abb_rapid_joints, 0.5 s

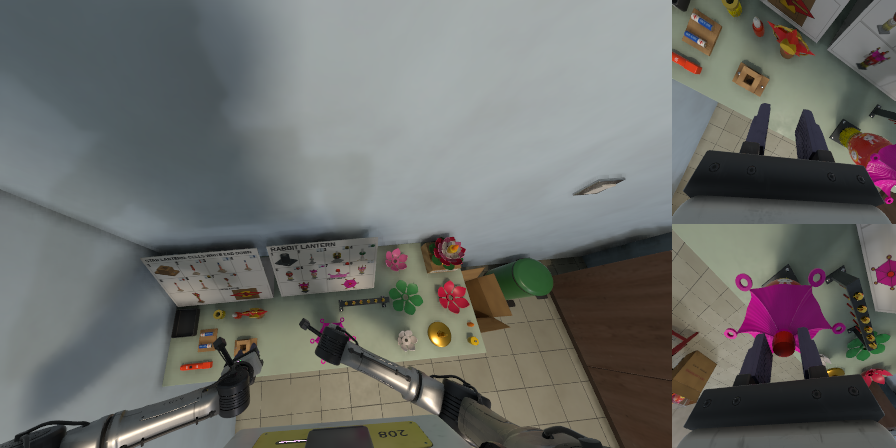R joints -5 11 -62 103 0 -91 -4, 167 10 219, 0 0 -100, 92 -39 0, 34. L joints -6 57 -75 122 -18 -72 -69, 147 280 240, 38 16 -91, 39 -92 0, 34. Torso joints 732. Base. Camera 219 -4 1058, 40 -2 -91, -6 -100 0
T_ROB_R: MoveAbsJ [-5.4,11.3,-62.5,103.5,0.5,-91.1,-3.9], vmax, fine, tool0;
T_ROB_R: g_MoveTo 34.2;
T_ROB_L: MoveAbsJ [-6.0,56.7,-75.3,122.1,-18.1,-72.5,-68.8], vmax, fine, tool0;
T_ROB_L: g_MoveTo 33.8;
Set_torso [732.5];
Set_base [0.0,0.0,0.0];

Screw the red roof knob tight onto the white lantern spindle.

T_ROB_R: MoveAbsJ [11.1,16.6,-82.1,103.6,13.5,-88.7,-48.8], vmax, fine, tool0;
Set_base [0.0,-0.1,0.0];
